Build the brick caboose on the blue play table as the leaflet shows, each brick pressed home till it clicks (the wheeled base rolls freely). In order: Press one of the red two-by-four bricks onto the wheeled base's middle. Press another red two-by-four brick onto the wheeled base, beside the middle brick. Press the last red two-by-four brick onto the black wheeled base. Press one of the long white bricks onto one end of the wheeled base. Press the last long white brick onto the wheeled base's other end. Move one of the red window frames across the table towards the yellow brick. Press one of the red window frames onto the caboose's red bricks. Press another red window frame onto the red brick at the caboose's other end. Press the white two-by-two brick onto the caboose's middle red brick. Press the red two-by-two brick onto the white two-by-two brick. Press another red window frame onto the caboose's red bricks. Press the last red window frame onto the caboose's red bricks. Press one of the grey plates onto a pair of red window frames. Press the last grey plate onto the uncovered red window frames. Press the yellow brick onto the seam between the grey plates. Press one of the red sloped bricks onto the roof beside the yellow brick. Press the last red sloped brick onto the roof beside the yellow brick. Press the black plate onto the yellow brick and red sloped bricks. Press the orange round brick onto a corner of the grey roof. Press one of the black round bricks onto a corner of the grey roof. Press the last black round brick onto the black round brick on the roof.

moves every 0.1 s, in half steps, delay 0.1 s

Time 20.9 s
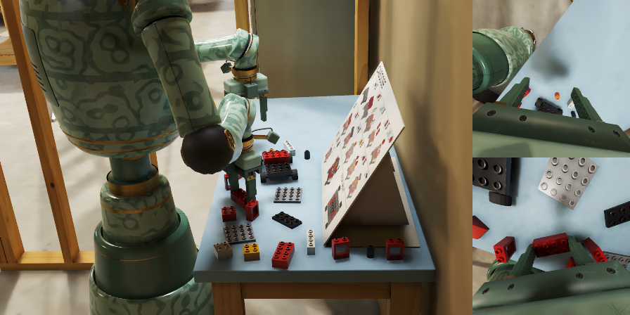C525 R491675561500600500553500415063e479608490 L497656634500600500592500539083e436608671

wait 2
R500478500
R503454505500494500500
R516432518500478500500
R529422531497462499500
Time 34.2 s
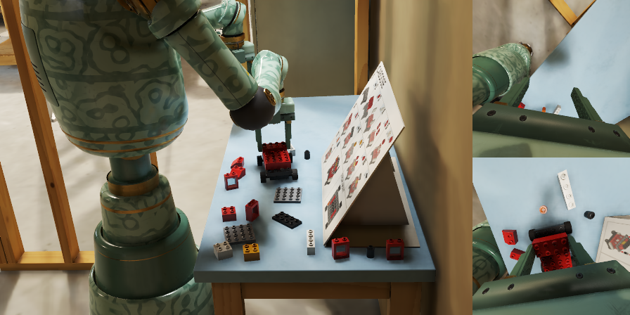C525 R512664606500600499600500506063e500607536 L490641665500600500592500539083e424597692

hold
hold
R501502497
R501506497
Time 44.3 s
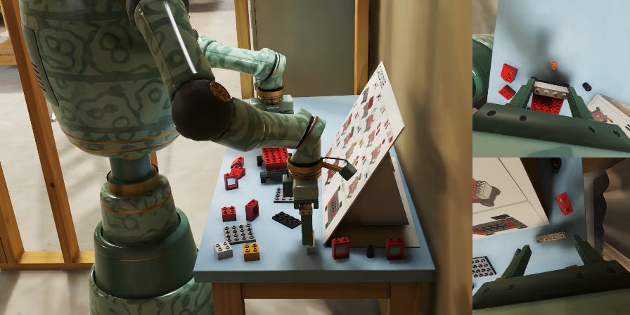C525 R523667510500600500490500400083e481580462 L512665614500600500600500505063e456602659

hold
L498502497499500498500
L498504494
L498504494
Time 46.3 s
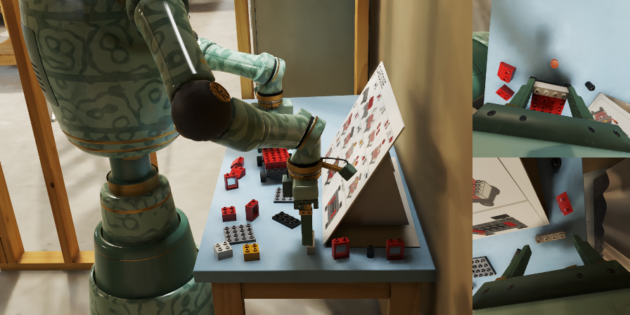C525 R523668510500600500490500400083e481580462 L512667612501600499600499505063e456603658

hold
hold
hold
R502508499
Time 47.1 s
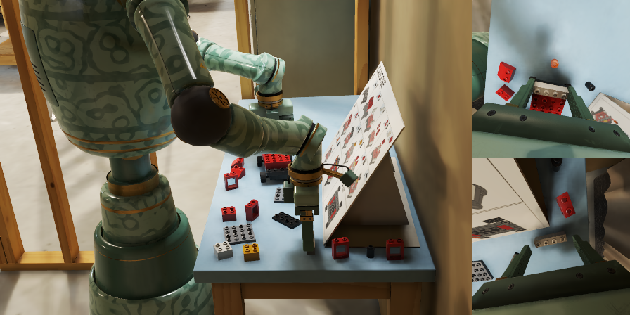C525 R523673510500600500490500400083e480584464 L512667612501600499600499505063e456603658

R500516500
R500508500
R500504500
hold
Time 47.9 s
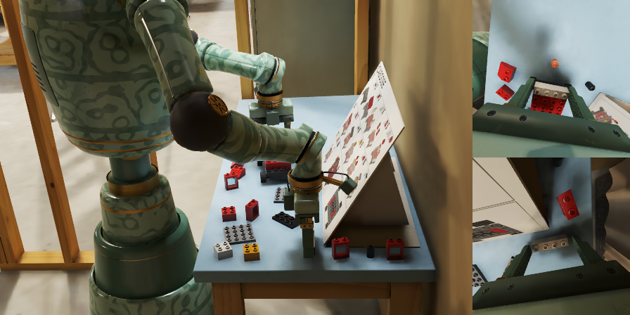C525 R523675510500600500491500400063e479585465 L512668612501600499600499505083e456603658

R500500500500500500490
R500500500500500500490 L500498500
R500500500500500500490
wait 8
R498484501 L500484500
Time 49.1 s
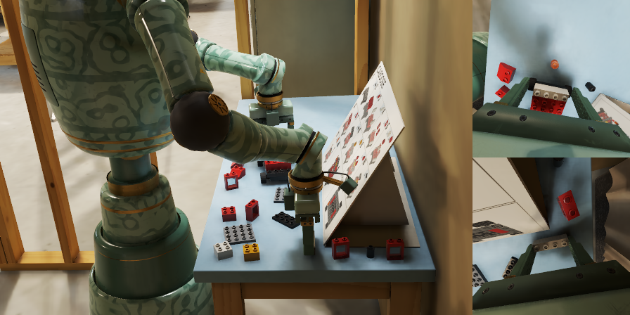C525 R523675510500600500491500400063e479585465 L512667612501600499600499505083e456603658

R499462506500496500500 L500464500
R501438528500484500500 L502442506
R499422555500468500500 L504434514
R500416585500452500500 L513448539
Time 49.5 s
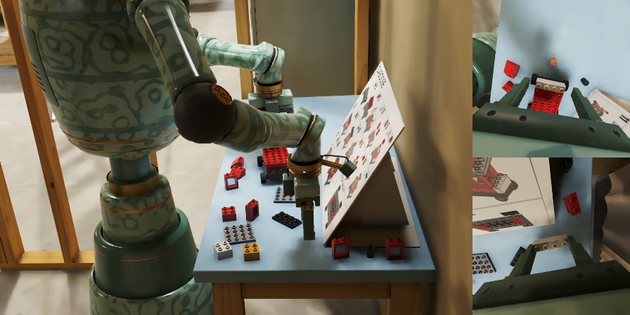C525 R524663516501600500503500400063e483580463 L513657614501600499600499505083e457601661

R500424604501440502500 L520470558
R500448616499434503500 L520492558
R500474616498432501500e540572581 L513506544
R500490616500434500500e536570591 L507508522
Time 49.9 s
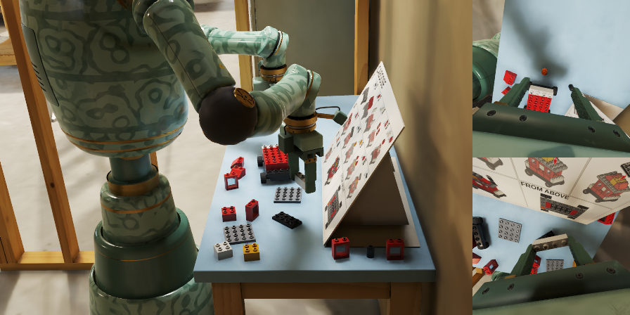C525 R524652539500600499548500412063e492590475 L516654624501600499600499505083e457598667

R499496614502434499500e536558593
R499498614502434499500e536548598
R500498616502434499500e535540603
R500498616500434500500e533530605
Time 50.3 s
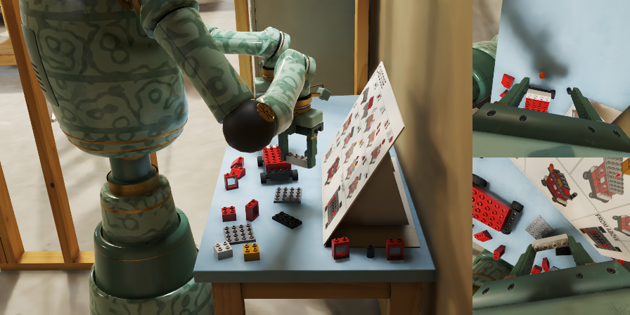C525 R524652563500600500584500446063e500601496 L517654625501600499600499505083e457598667

R499498614500434500500e530520607
R499500610502436499500e523514604
R500502604502440499500e516508596
R499510581502454499500
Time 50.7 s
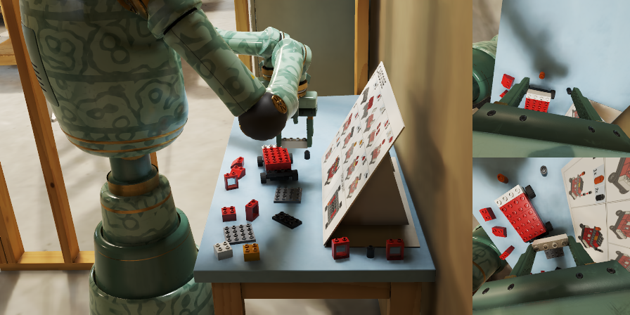C525 R524652587499600499600501491063e505604518 L517654625501600499600499505083e457598667

R500516552502470499500
R498514523502486499500
R499504506
hold
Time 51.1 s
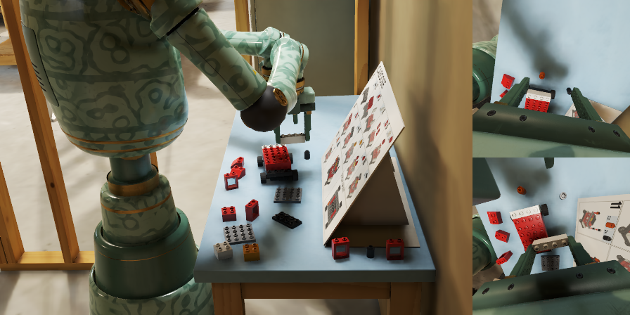C525 R524654594500600500600500506063e505604525 L517654625501600499600499505083e457598667

hold
R500500500
B497495500
B491488500
B484480499
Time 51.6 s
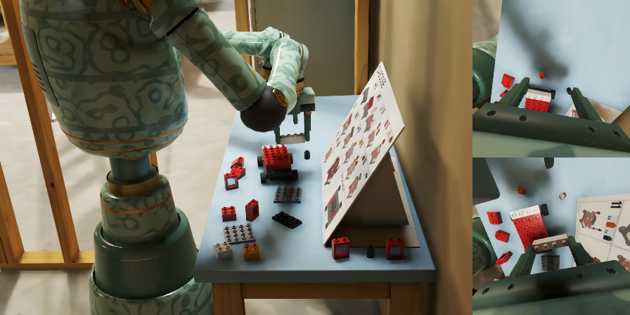C525 R524655593500600499600500505063e505604522 L517655624501600499600499505083e456598665

B479473499
B476468499
B474466499
B474466499
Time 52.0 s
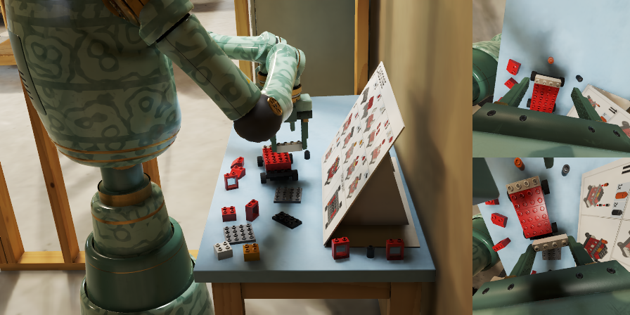C525 R520654578500600500600500505063e500604506 L513654609501600499600499504083e453598649

B475468500
B478472500
B483479499
B490487499
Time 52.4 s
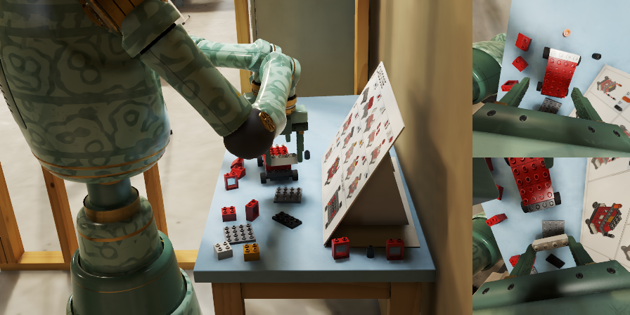C525 R515654560500600500600500505063e496605492 L508654591501600499600499504083e449598634

L500500504500500500500
hold
hold
hold
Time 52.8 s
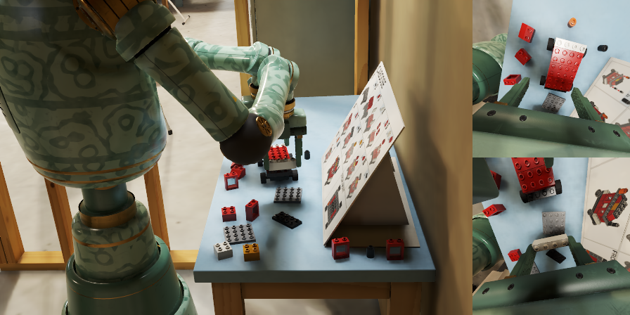C525 R515655560500600500600500505063e496605490 L508655591501600499600499504083e448598633

hold
hold
hold
L482480495
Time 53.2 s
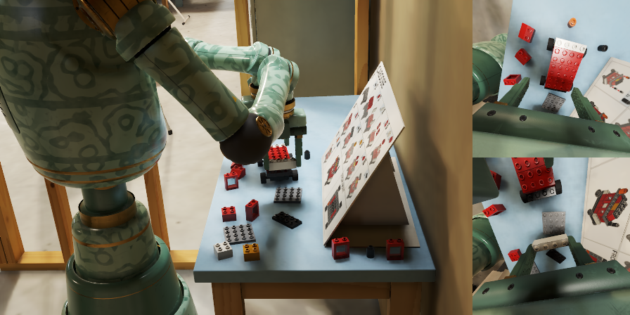C525 R515654559500600500600500505063e496605490 L508654590501600499600499504083e449598633

L462460484
L432438475
L407426465501500502500
R500490500 L396442459
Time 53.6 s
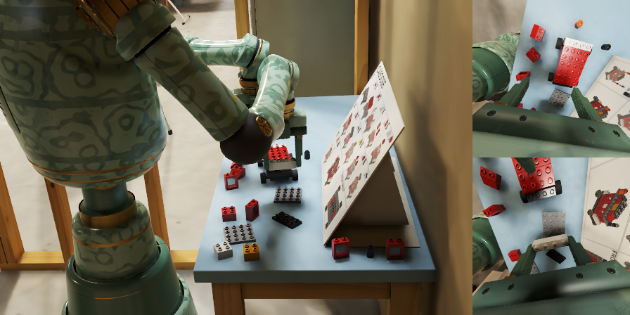C525 R515654559500600500600500504063e496605490 L497644587501600499600499504083e446597639

R500482500 L399470460
R499480506 L419496469
R498484515 L445512480500500504500
R499490532 L472512489
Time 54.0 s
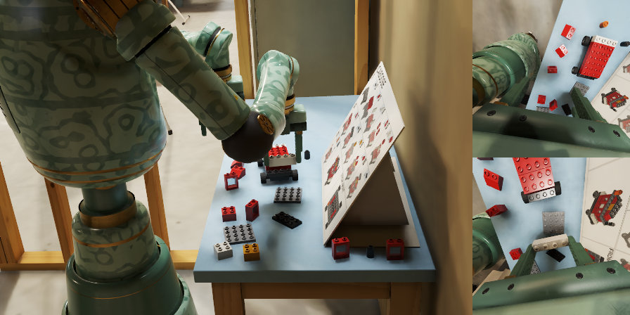C525 R515651560500600500600500504063e497603492 L479639579501600500600499504083e443597642

R499498548 L491504496
R498506560
R497516566
R499526558
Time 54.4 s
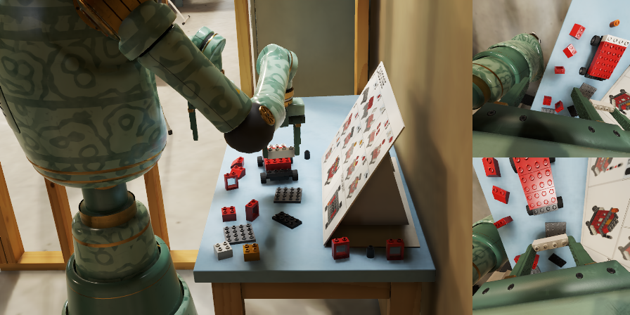C525 R515652571500600499600500504063e497602504 L477641579500600500600500504083e443597641

R498536542
R499538522
R501536509
R499526503
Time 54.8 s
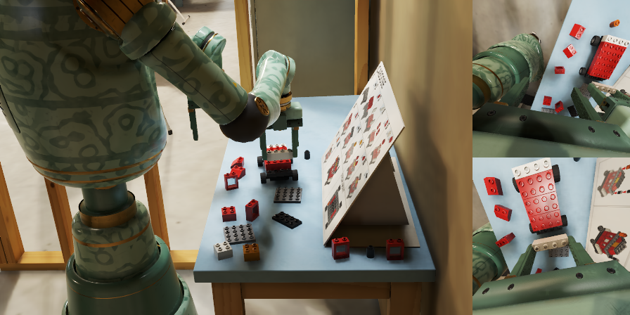C525 R515659579500600499600500504063e495603510 L477641579500600500600500504083e443597641

R498518501
R499514506
R498510508
R499506506
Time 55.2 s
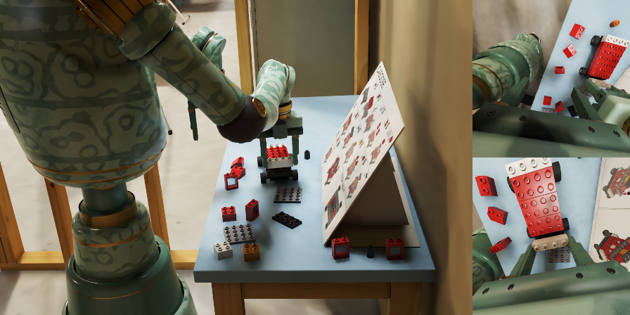C525 R515664580500600500600500504063e494603511 L477641579500600500600500504083e443597641

hold
hold
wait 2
R497502499
R496504500
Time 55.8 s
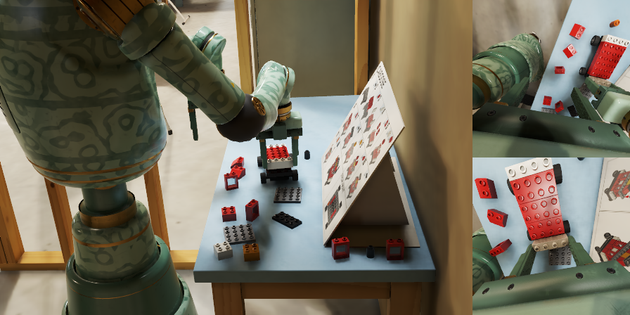C525 R515664580500600500600500504063e494603511 L477641579499600500600500504083e443597641

R495506503
R497506507
R499506506
R499504503
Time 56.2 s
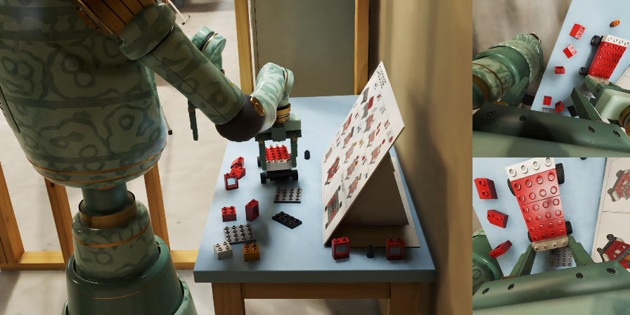C525 R514666581500600500600500504063e493603513 L477641579499600500600501504083e443597641

R500504500
R500504500
R501504502
R503504501
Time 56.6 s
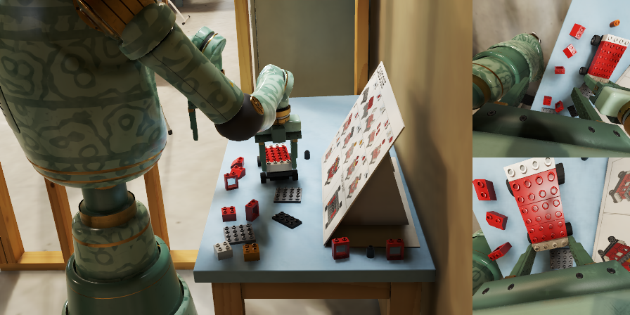C525 R514667581500600500600500504063e493603513 L477641579500600500600500504083e443597641

hold
R501504497
hold
hold
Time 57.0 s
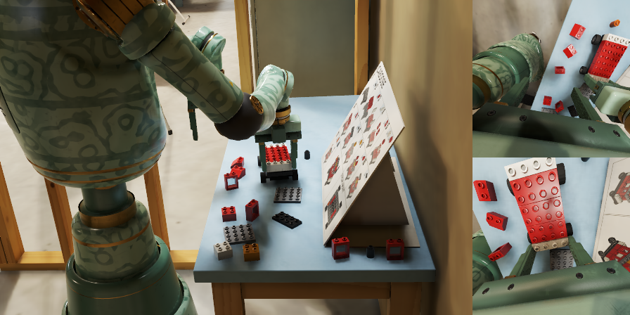C525 R514667582500600500600500505063e493603513 L477641579500600500600500504083e443597641

R501510497
R501518497
R501518497
hold
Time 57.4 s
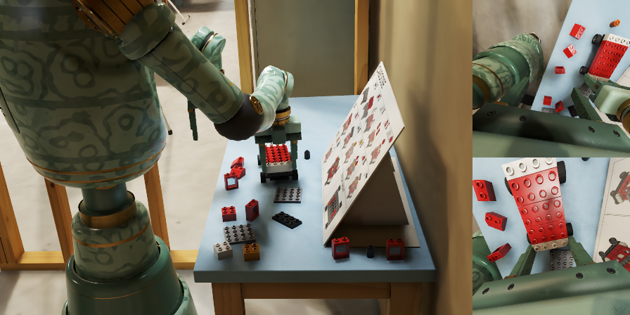C525 R514668582500600501600500505063e493603513 L476641579500600500600500504083e443597641

R500508496
R500504496
R500502496
hold
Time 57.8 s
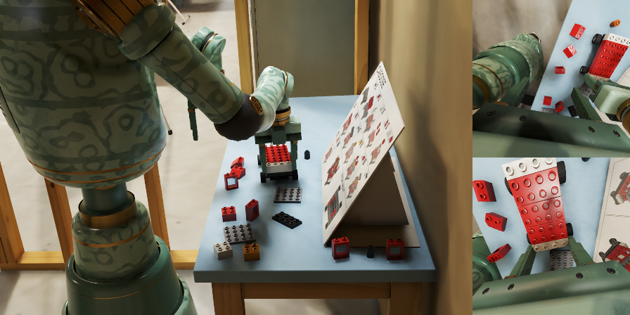C525 R514667582500600500600500505063e493603513 L477641579499600500600501504083e443597641

hold
hold
hold
hold
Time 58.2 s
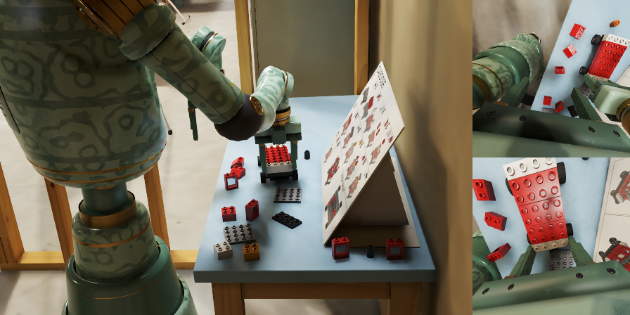C525 R514667581500600500600500505063e493603513 L477641579500600500600500504083e443597641

R500500500
hold
hold
hold
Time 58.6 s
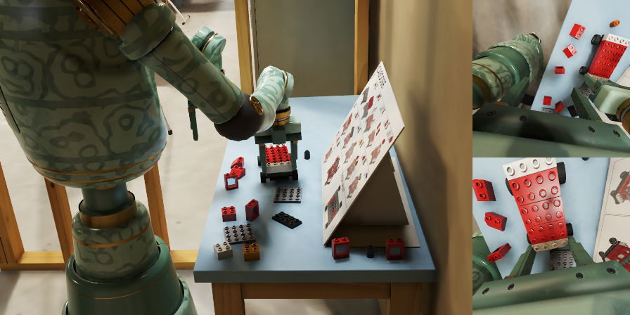C525 R514667582500600500600500505063e493603513 L477641579500600500600500504083e443597641

R499500498500500500520
hold
hold
R500498500
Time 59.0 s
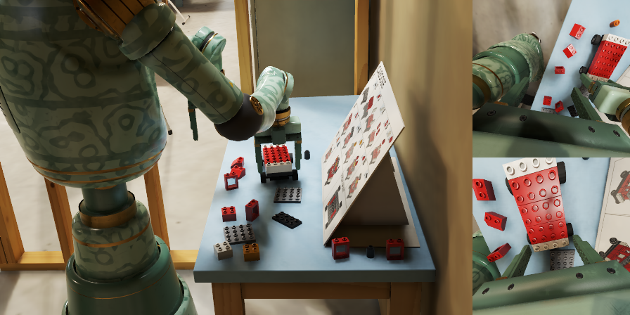C525 R514668581500600500600500505083e493603513 L477641579500600500600500504083e443597641

hold
R500488500 L496500500
R499472498 L491500501
R499446498 L481516500
R499424498 L471540502
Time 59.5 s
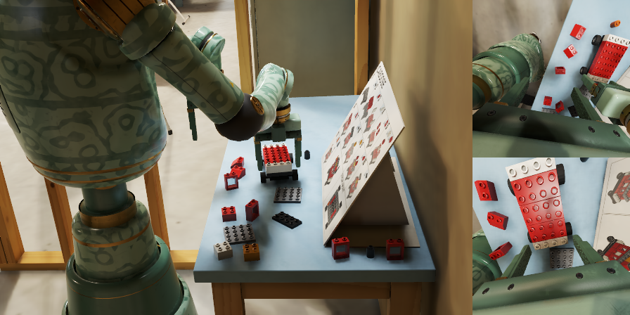C525 R514663581500600500600500504083e494603512 L475641579500600500600500504083e441598642

R497414495 L464554504
R491410486500500500500 L464560504
R476410463 L471548502
R461410435503502501500 L479532501
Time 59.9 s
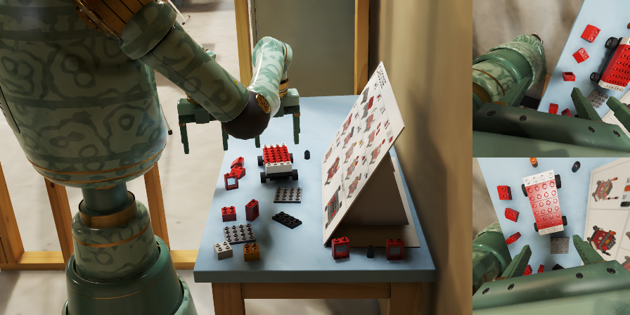C525 R512645579500600501600499504083e498601507 L468653579499600500600501504083e432603642

R452424412506504501500 L490516499
R447442401504504502465
R450468395504504502500
R458488392504504502500
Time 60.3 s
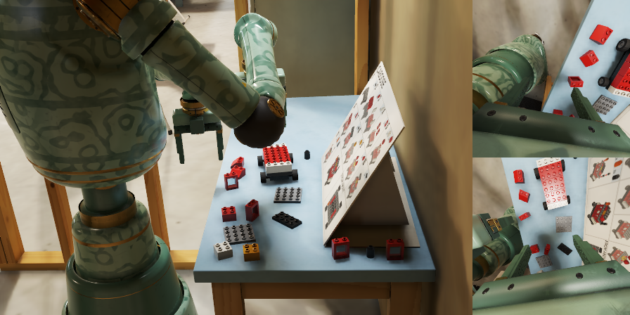C525 R503630561501600505600499502060e503598486 L467656580499600500600501504083e430604642

R472498388504504502500e473498380
R488502384504504502500e457494373
R511502387504502502500e450482373
R536502392504502502500e449468378
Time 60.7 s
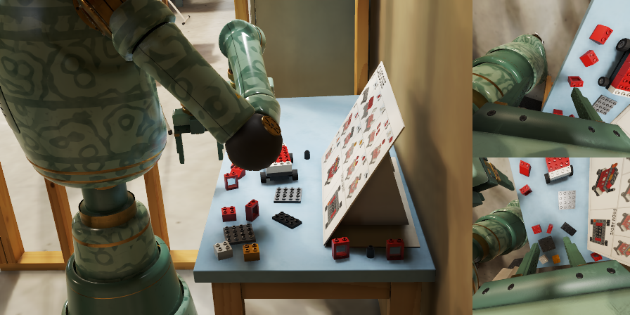C525 R498629537501600510600499499048e495596460 L467656580499600500600501504083e430604642

R558502401506504501500e455460396
R573500413504504500500e466456417
R588500425504504500500e477460441
R597500436506504498500e487468461
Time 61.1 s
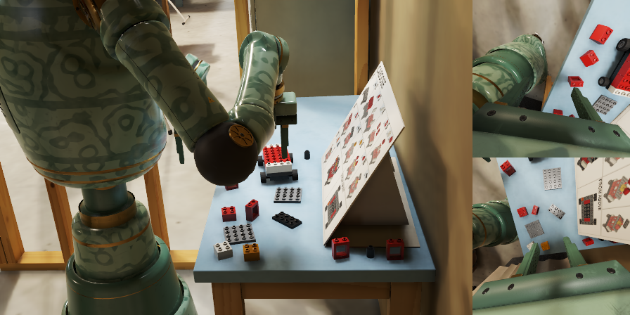C525 R511629517500599514600500497048e487587441 L467656580500600500600500504083e430604642

R600500444506504498500e497482481
R605498450506504498500e508492497
R610498457506504498500e517498513
R609500462506504498500e525504524
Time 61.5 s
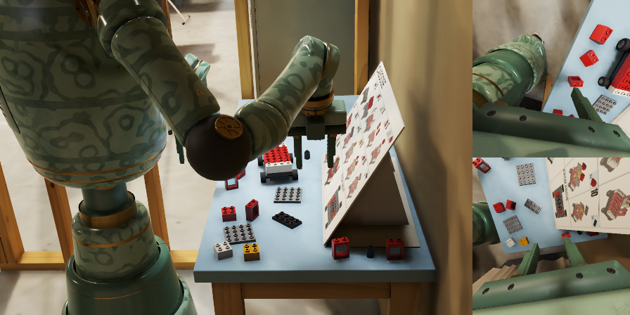C525 R534629505501598519600501494048e489585440 L467656580500600500600500504083e430604642

R609512466505504497500e529514538 L498500501
R611528470505504497500e534522550
R598548476503504498500e532528558
R579566483503504498500
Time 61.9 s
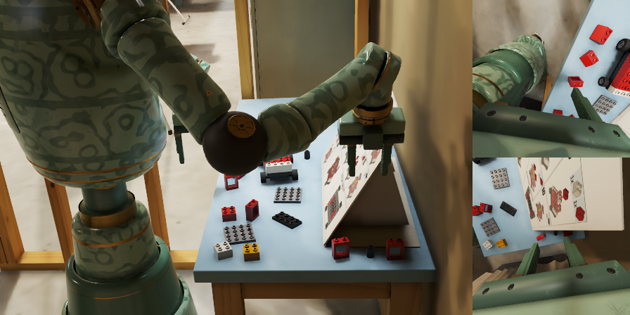C525 R559635497501597524600501491048e496589449 L467656580500600500600500504083e430604642

R550576492
R521580499
R506580501
R499578503
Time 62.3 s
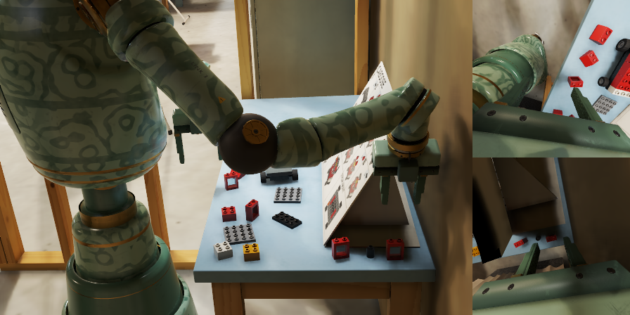C525 R566650496502597525599501490048e497594458 L467656580500600500600500504083e430604642

R498562504
R498542504
R497522502
hold
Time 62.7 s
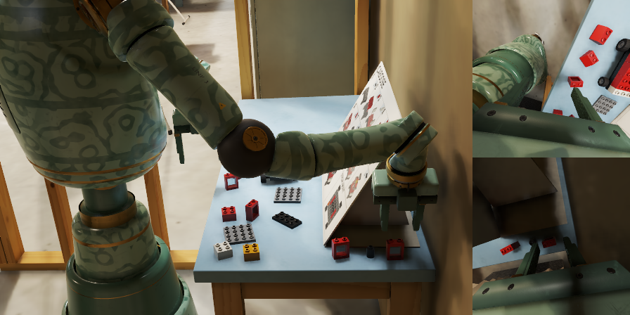C525 R566662496503597525599500490048e496597462 L467656580500600500600500504083e430604642

hold
hold
R496504500500496500500
R493510500500492500500
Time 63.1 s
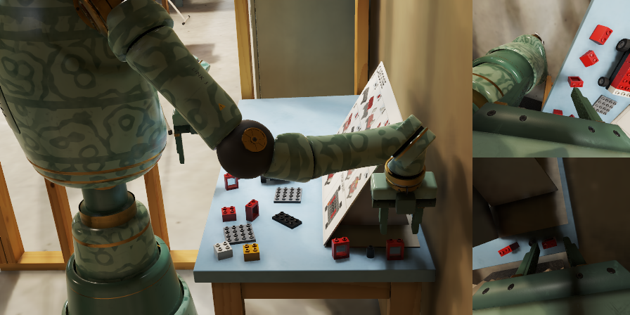C525 R566662496502597525600500491048e496597462 L467656580499600500600501504083e430604642

R493520500500492500500
R493532500498494501500
R494540499
R497542499
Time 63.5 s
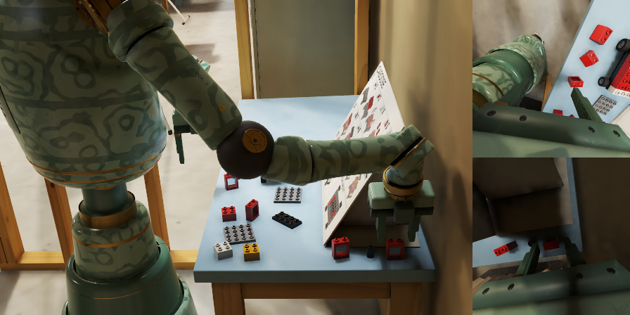C525 R564669496501597524600501495048e496598464 L467656580500600500600500504083e430604642

R500534500
R500524500
R500514500
hold
